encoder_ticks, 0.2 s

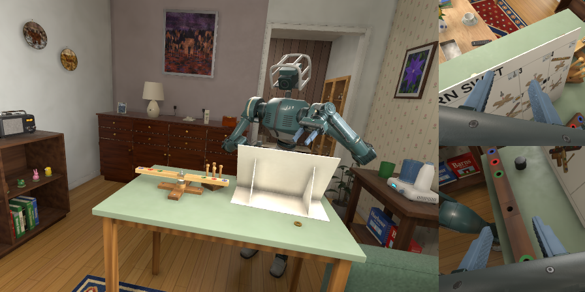R joints 27 16 -44 106 -105 85 -56, 324 57 861, -30 70 -64, 92 40 0, 58. L joints 36 56 -9 132 -121 90 29, 467 269 1089, 73 -19 -65, -25 -97 0, 50. Torso joints 385. Base. Camera 1426 570 1264, -77 -60 -24, -63 77 9
2351,2231,1552,3249,855,3020,1414,58,2453,2683,1949,3553,670,3069,2383,50,385,0,0,2048

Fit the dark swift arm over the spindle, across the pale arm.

2367,2178,1514,3195,848,3034,1371,58,2453,2682,1949,3553,670,3069,2383,50,385,0,0,2048
